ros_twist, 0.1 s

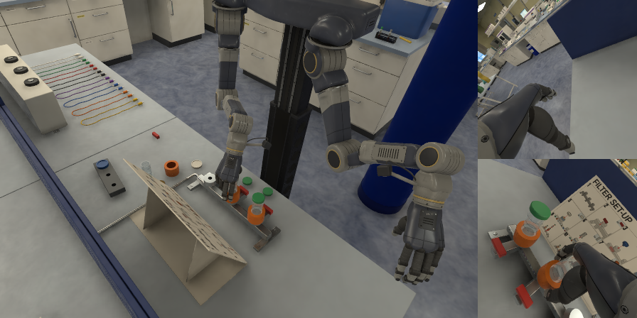R 390 148 108, 0 -1 -100, 89 47 -1, 62, tips 15 8 125, 24 85 125, 6 86 126, -10 40 66, -22 39 60. L 343 659 283, -1 0 -100, -87 -50 0, 96, tips 15 12 123, 21 -106 124, 4 -106 125, -13 -107 122, -28 -104 102. Base. Camera 874 627 895, -53 -50 -68, -71 70 4

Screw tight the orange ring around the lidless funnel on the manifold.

right_twist: {linear: {x: -0.006, y: 0.005, z: 0.001}, angular: {x: 0.03, y: 0.07, z: 1.83}}
right_gripper: {position: 0.062}
right_thumb: {thumb_x: 0.000, thumb_y: 0.000, thumb_z: 0.000}
right_index: {index_x: 0.000, index_y: 0.000, index_z: 0.000}
right_middle: {middle_x: 0.000, middle_y: 0.000, middle_z: 0.000}
right_ring: {ring_x: 0.000, ring_y: 0.000, ring_z: 0.000}
right_little: {little_x: 0.000, little_y: 0.000, little_z: 0.000}
left_twist: {linear: {x: 0.000, y: 0.000, z: 0.000}, angular: {x: 0.00, y: 0.00, z: 0.00}}
left_gripper: {position: 0.096}
left_thumb: {thumb_x: 0.000, thumb_y: 0.000, thumb_z: 0.000}
left_index: {index_x: 0.000, index_y: 0.000, index_z: 0.000}
left_middle: {middle_x: 0.000, middle_y: 0.000, middle_z: 0.000}
left_ring: {ring_x: 0.000, ring_y: 0.000, ring_z: 0.000}
left_little: {little_x: 0.000, little_y: 0.000, little_z: 0.000}
cmd_vel: {linear: {x: 0.000, y: 0.000}, angular: {z: 0.00}}
